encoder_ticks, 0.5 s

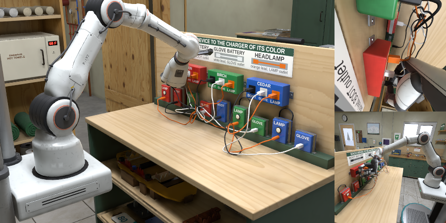R joints -9 30 87 41 64 76, 743 323 206, 38 92 -6, -17 1 -99, 0, tips 23 54 153, 26 80 157, 9 64 89, -15 61 80, -31 59 72. Torso joints 517. Base. Camera -312 -1111 570, 55 78 -30, 81 -58 -2
1946,2391,3039,2519,2779,2915,0,23,54,153,26,80,157,9,64,89,-15,61,80,-31,59,72,517,0,0,2048

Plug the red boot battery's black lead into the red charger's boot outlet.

1951,2400,3026,2518,2788,2911,0,29,83,137,32,51,137,9,64,88,-14,61,79,-30,59,72,517,0,0,2048
